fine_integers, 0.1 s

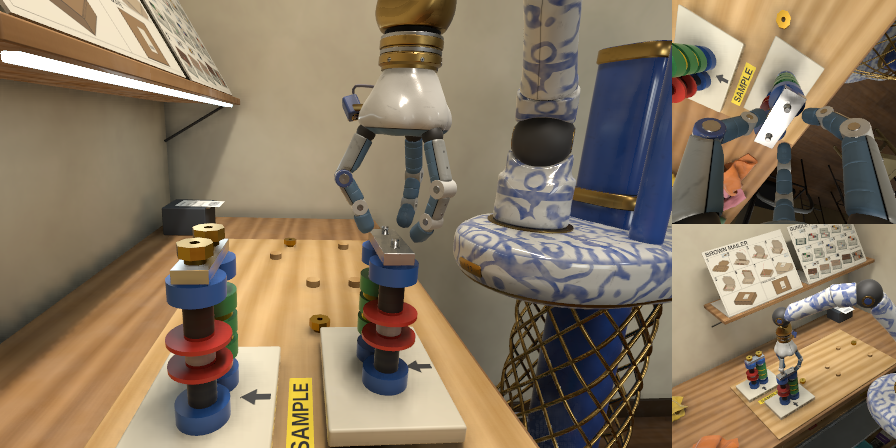R 507 242 203, 1 -1 -100, -96 28 -1, 47, tips 0 -31 146, 28 16 146, -28 16 146. Base. Camera 713 600 300, -35 -91 -25, -94 35 4
50739,24187,20302,-18895,25085,-131,4739,0,-3128,14649,2773,1581,14640,-2754,1608,14645,0,0,0

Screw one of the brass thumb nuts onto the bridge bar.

50579,19931,21629,-17957,25776,-134,3951,0,-2697,14651,2381,1384,14640,-2357,1408,14645,-4,22,0
